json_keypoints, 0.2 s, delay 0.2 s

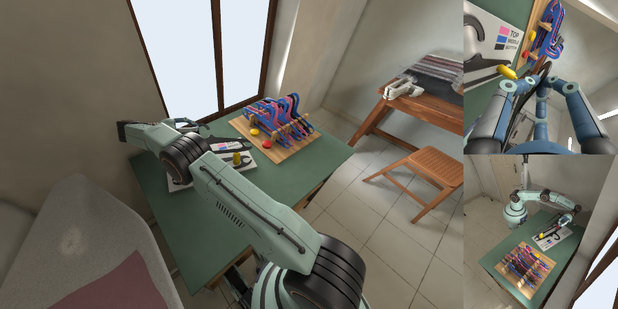R 592 -58 185, -20 -94 -29, -10 -28 96, 1, tips 0 -10 147, 5 6 146, -7 5 145. Base. Camera 40 163 668, 52 -40 -75, -61 -80 0
{"arm": {"points": [616.5, 54.3, 220.4, 593.4, -55.0, 175.4, 591.2, -60.8, 195.4], "thumb": [0.0, -10.0, 146.7], "index": [4.7, 5.6, 145.7], "middle": [-6.5, 4.8, 145.3]}, "base": [0.0, 0.0, 0.000]}

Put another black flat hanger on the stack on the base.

{"arm": {"points": [617.2, 53.8, 211.1, 592.5, -55.2, 166.3, 590.3, -60.8, 185.4], "thumb": [0.0, 2.7, 139.8], "index": [-8.5, -4.7, 135.8], "middle": [6.7, -3.7, 136.5]}, "base": [0.0, 0.1, 0.000]}
